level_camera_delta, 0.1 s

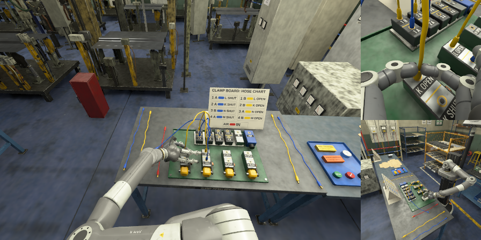R 37 814 570, 70 47 54, 64 -8 -76, 2, tips 0 -17 157, 30 97 176, 0 9 159, -30 100 175. Base. Head -13 45. Camera 904, 0 71 71, 100 0 0

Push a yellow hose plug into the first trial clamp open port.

R499502500499500500498t500500498i500517490m500500497r500517489
